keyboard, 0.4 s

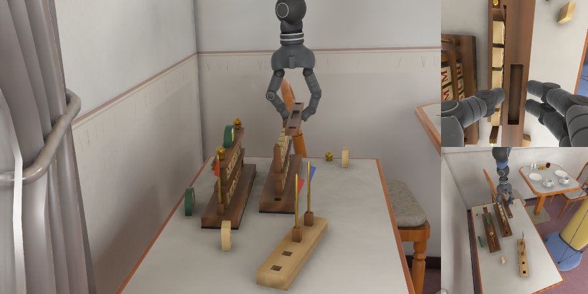R 181 334 1369, 4 100 -1, 98 -4 -19, 28, tips 0 -25 176, 15 25 178, -15 25 178. Base. Camera 541, -1 29 96, 100 5 0

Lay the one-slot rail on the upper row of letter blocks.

> a1 f9 w3 x15
